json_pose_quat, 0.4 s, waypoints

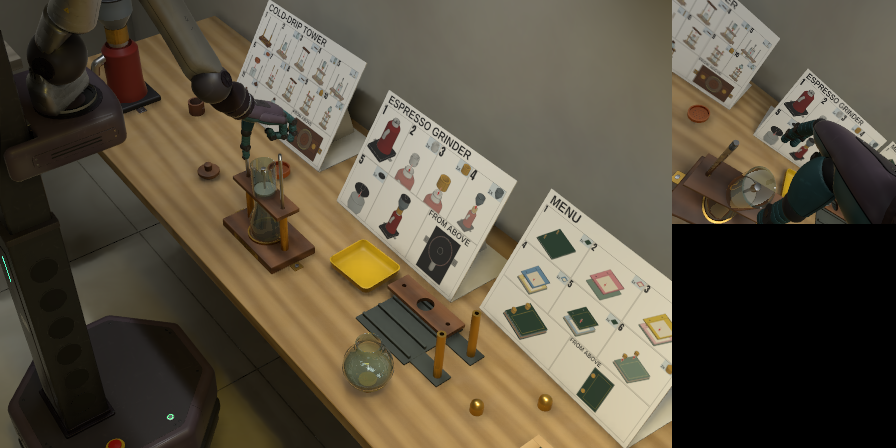R 384 -244 267, 4 -1 -100, 100 0 4, 90, tips 15 -5 124, 24 98 125, 7 101 125, -10 40 66, -21 39 59. Base. Camera -399 -1582 1377, 44 61 -65, 81 -59 0
{"arm": {"position": [0.384, -0.244, 0.267], "rotation": [0.016, 0.708, 0.706, 0.012], "gripper": 0.090, "thumb": [0.015, -0.005, 0.124], "index": [0.024, 0.098, 0.125], "middle": [0.007, 0.101, 0.125], "ring": [-0.010, 0.040, 0.066], "little": [-0.021, 0.039, 0.059]}, "base": [0.000, 0.000, 0.000]}

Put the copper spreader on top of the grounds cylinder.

{"arm": {"position": [0.469, -0.220, 0.240], "rotation": [0.011, 0.738, 0.674, 0.010], "gripper": 0.087, "thumb": [0.015, -0.004, 0.124], "index": [0.023, 0.098, 0.125], "middle": [0.007, 0.098, 0.126], "ring": [-0.010, 0.041, 0.066], "little": [-0.021, 0.039, 0.060]}}
